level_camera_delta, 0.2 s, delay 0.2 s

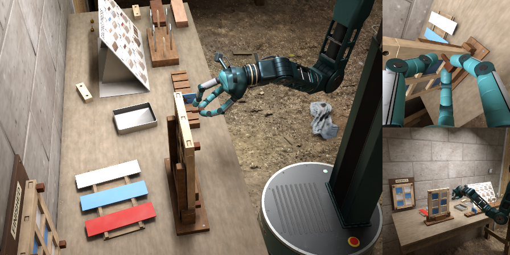R 18 884 998, -75 65 -14, 64 76 11, 20, tips 0 -23 152, 14 8 155, -13 8 155. Base. Camera 1926, -1 70 72, 100 2 0

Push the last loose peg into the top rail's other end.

R495427473500501501485i487493494m513492493 B500500500
